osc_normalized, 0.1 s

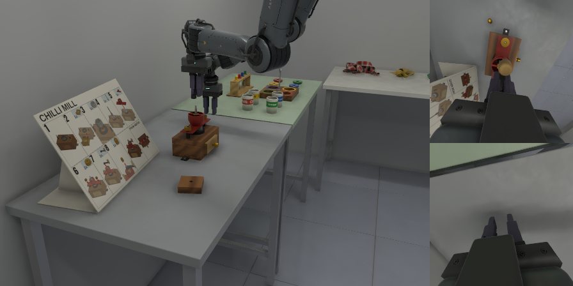R 495 -274 54, 0 -1 -100, -100 -4 0, 26. L 414 8 217, 0 0 -100, -100 -6 -1, 11. Base. Camera -202 1199 581, 38 -84 -38, -91 -42 0

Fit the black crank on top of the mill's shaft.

[0.000, 0.000, 0.000, 0.000, 0.000, 0.000, 0.45, 0.005, -0.022, -0.062, -0.009, -0.005, -0.018, 1.00, 0.000, 0.000, 0.000]
